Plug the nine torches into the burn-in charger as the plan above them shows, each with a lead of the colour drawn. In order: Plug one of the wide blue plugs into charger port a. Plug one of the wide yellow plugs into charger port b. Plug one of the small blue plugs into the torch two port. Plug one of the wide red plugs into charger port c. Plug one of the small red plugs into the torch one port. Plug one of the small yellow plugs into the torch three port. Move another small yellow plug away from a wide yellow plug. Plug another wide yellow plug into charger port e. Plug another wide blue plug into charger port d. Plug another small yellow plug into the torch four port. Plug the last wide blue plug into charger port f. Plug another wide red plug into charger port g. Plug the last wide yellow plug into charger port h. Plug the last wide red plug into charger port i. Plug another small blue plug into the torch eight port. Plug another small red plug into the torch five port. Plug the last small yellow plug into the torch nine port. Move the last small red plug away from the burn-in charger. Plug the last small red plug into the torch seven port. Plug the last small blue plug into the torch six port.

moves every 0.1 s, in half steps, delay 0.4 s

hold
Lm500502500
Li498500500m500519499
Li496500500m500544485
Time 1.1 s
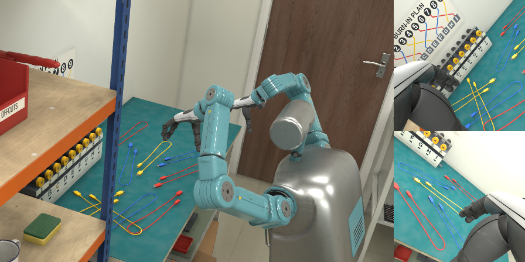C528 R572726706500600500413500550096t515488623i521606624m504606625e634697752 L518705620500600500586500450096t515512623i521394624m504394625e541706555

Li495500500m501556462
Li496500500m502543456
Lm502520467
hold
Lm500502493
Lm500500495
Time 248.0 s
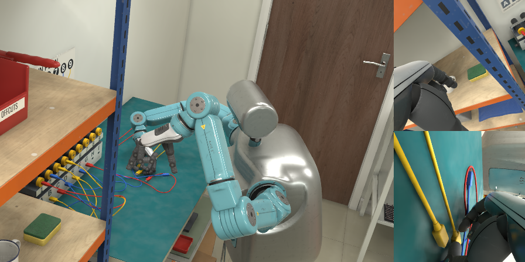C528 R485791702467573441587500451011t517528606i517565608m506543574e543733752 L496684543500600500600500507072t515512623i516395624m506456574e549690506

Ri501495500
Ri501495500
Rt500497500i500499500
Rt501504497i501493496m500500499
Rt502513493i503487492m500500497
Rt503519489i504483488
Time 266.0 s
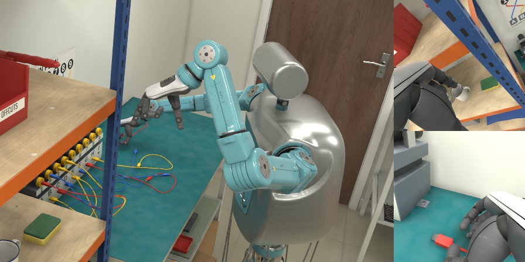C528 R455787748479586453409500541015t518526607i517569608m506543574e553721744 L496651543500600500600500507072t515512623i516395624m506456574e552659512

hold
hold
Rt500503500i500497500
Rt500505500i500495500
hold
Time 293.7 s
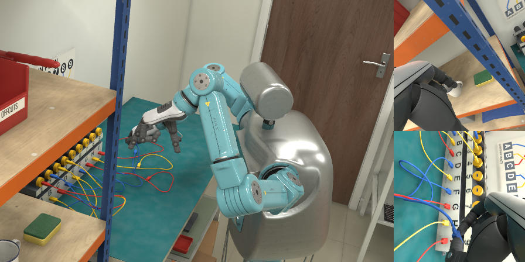C528 R475757701467583545416496445001t518535606i518558608m506545563e549698753 L496668543500600500600500507072t515512623i516395624m506456574e550675509

R449502503497462501500e469496486
R443500503499468502500
R440504504499476502500
R441506507
R449508510499496502500
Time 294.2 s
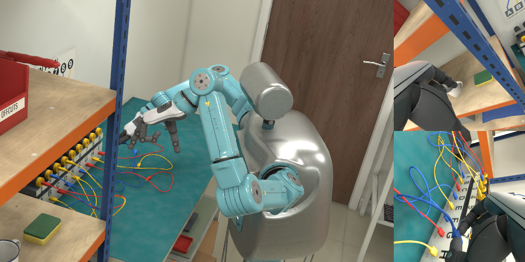C528 R464757701450583523452495413001t518535606i518558608m506545563e552699755 L496668543500600500600500507072t515512623i516395624m506456574e550675509

R462508509
R478506506
R490502503t502519489i504482488
Rt501515492i503485491m500500499
Rt500510494i502489493
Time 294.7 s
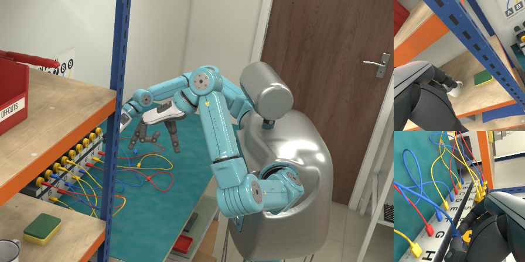C528 R448758702445583511471493405001t518535606i518558608m506545563e541700749 L496668543500600500600500507072t515512623i516395624m506456574e550675509

Rt500509495i502490494
hold
R497500501m500500501
R495500502503498499500
R492500503504498495500
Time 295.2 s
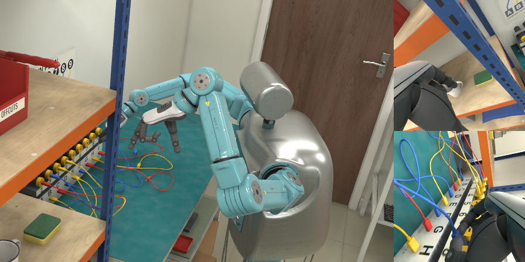C528 R444759703445583511471493405001t518535607i519558608m506545562e539701748 L496668543500600500600500507072t515512623i516395624m506456574e550675509

R490500504507498494500
R488500504506498496500
R488500504505498498500
R488500504503498497500
R490498504
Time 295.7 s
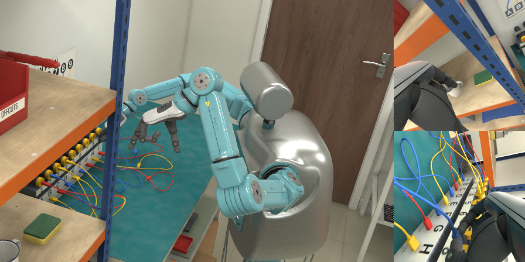C528 R443759703446583511472495404001t518535606i519558608m506545562e538701747 L496668543500600500600500507072t515512623i516395624m506456574e550675509

R492500503
Rt501511495i502489493
R495500502t501513493i502487491
Rt501515492i502485490
Rt501517490i501484489
